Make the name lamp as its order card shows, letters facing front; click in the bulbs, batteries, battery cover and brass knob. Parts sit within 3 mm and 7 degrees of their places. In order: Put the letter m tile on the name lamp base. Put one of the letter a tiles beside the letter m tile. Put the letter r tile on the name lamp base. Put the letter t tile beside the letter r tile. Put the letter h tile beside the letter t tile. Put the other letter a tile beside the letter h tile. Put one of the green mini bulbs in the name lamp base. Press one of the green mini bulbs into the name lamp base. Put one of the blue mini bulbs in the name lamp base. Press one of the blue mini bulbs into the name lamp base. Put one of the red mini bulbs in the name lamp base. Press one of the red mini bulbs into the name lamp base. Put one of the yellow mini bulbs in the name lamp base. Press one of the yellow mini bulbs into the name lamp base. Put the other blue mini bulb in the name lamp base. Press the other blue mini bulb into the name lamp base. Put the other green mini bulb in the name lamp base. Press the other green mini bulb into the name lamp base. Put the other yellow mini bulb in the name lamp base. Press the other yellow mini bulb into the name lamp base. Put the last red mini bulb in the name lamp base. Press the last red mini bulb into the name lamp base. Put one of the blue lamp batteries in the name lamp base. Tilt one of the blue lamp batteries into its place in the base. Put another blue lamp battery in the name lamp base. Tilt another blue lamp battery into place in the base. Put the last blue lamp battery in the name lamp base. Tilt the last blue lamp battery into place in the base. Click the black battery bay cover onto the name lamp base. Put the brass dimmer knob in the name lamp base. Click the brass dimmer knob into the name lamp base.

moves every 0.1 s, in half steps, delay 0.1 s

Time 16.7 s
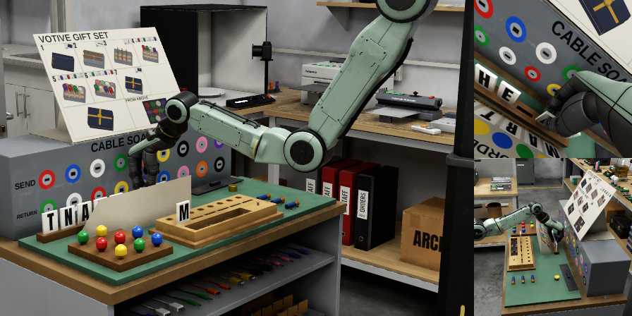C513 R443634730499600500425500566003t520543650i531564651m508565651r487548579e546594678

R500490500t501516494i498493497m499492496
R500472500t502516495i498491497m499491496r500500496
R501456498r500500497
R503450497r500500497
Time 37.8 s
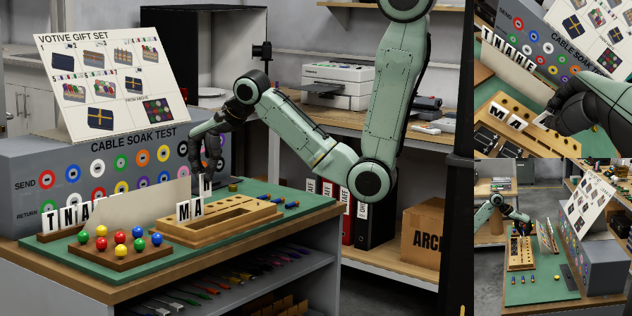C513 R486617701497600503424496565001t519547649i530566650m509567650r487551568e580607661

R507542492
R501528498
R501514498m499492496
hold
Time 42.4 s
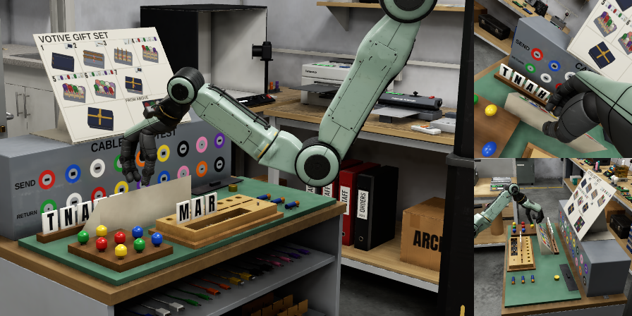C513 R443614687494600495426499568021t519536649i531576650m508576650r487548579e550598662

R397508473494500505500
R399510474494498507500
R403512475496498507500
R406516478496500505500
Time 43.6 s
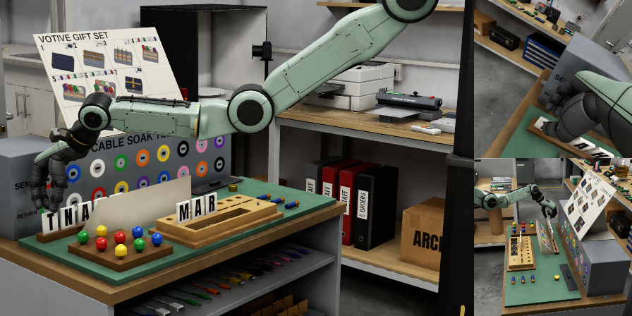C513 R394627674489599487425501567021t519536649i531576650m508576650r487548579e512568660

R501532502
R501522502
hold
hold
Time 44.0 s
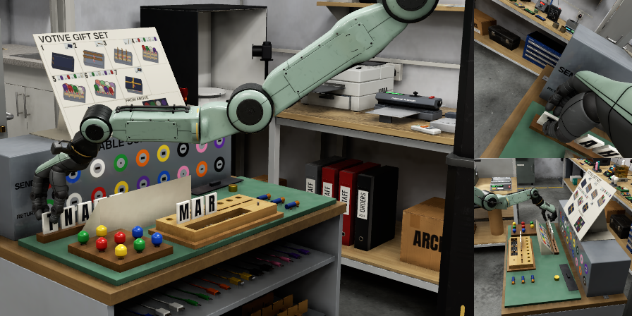C513 R394634674489598487426500567021t519536649i531576650m508576650r487548579e511567660

R500500500
hold
Rt500502499i500498499
Rt500505499i500494499m500496500
Rt500505500i500494500m500495500
Rm500495500
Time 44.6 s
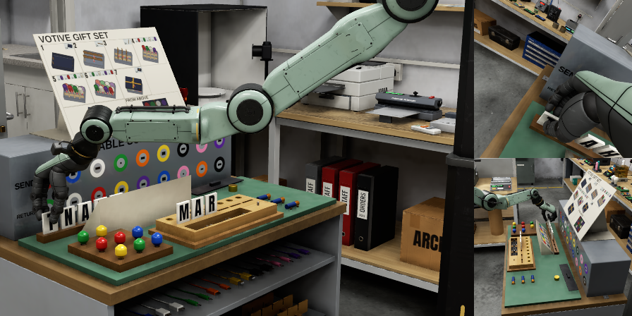C513 R394634674488598487426500567015t519539648i531572650m508574650r487548579e511567660

Rt500503500i500495500m500495500
Rt500504500i500494500m500495500
Rt500504500i500494500m500495500
Rt500504500i500494500m500495500
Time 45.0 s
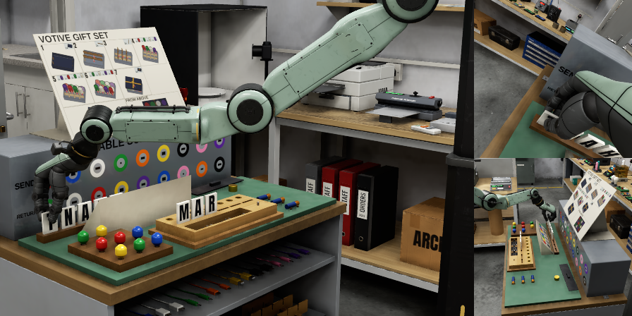C513 R394634674488598487426500567004t519543649i531566650m508568650r487548579e511567660

Rt500499500i500499500m500495500
Rt501506498i499497498m499498499
Rt502513495i498495497m499497497r500500497
Rt502519494i498493497m499496497r500500496
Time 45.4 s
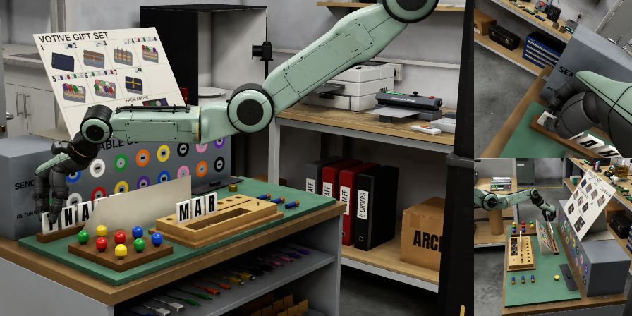C513 R394634674488598487426500567002t519543649i531564650m508565650r487548579e511567660

Rt502516495m500494497
R500484500i498492497r500500497
R500466500r500500497
R500450500r500500497
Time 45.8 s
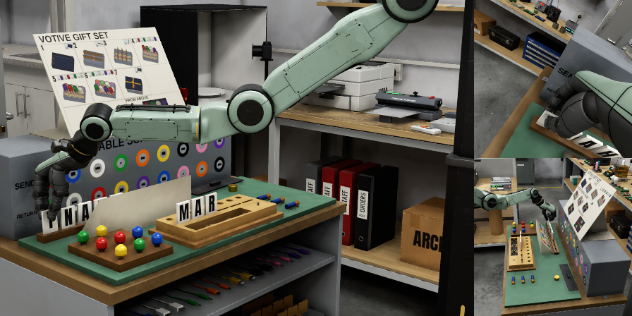C513 R394632674488598487426500567001t519545648i531565650m509566650r487548575e512568660

R502442501r500501497
R502424501r500501497
R504408501
R508396502r500501497
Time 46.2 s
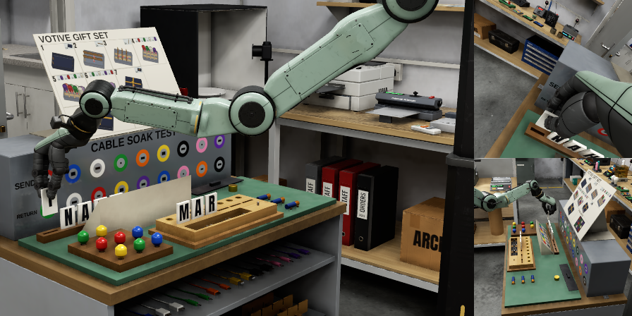C513 R394617674488598487426500567001t519545648i531565650m509566650r487549571e512569660

R517394505
R530402511500498500500
R543414515r499502499
R560440522
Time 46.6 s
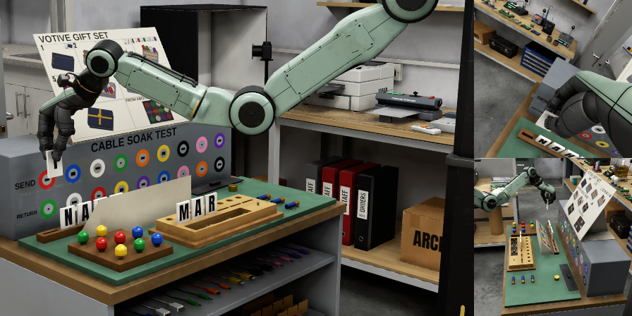C513 R400595676487598487425499566001t519545648i531565650m509566650r487550568e513569661

R574468526
R585492530501500498500
R595504533
R602512537
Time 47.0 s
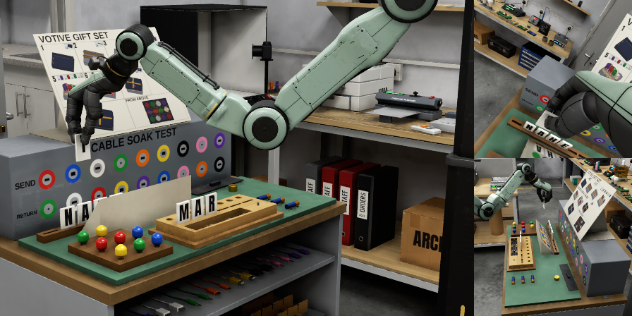C513 R414588680487598488425498566001t519545648i531565650m509566650r486552568e520577663

R604514537501500498500
R604512537
R604512535
R604512535500500500500
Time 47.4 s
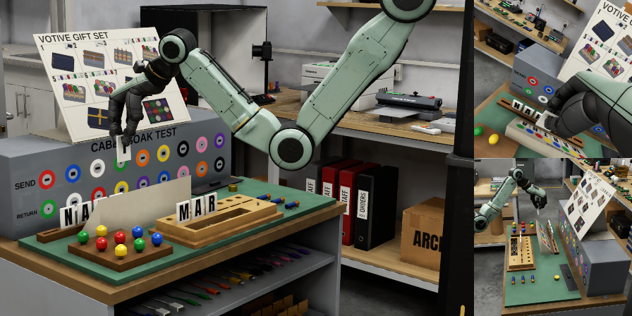C513 R439591689487598488425498566001t519545648i531565650m509566650r486552568e536590666

R602514535
R604514535
R604512537
R602512537
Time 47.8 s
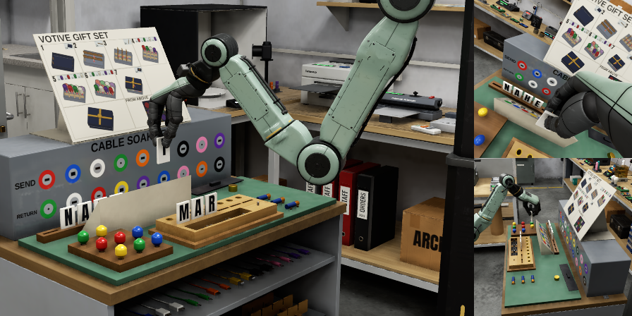C513 R462593697486598488425497566001t519545648i531565650m509566650r486552568e552598668

R602512535
R597514533501500498500t501514495m499493496
R589518531
R572532526
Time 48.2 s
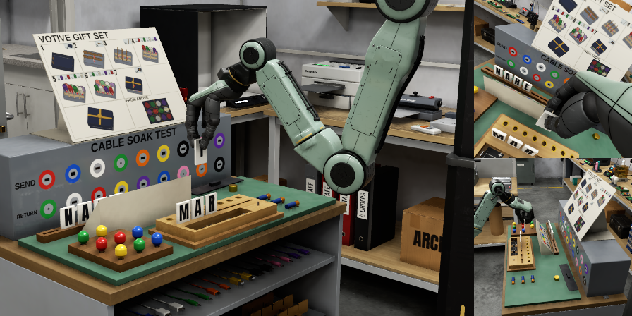C513 R484596704486598489425497566001t519545648i531565650m508566649r486552568e568604668

R554552521
R536574513
R519588506502502501500
R510582503502502501500
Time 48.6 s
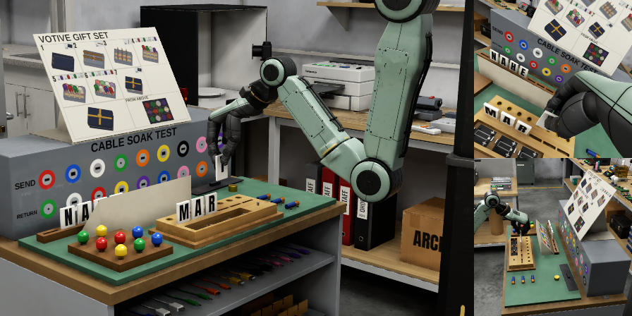C513 R495609708486598488425497566001t519545648i531565650m508566649r486552568e583607662

R504562501
R500548500
R500540500
R500526500
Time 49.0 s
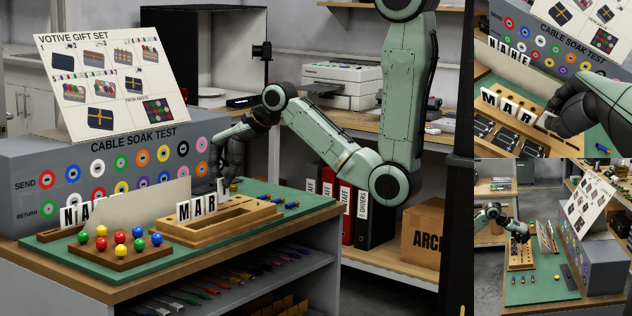C513 R495623708486598489426497567001t519545648i531565650m508566649r486552568e592607656

hold
R500500500
hold
hold
R500500500499502502500
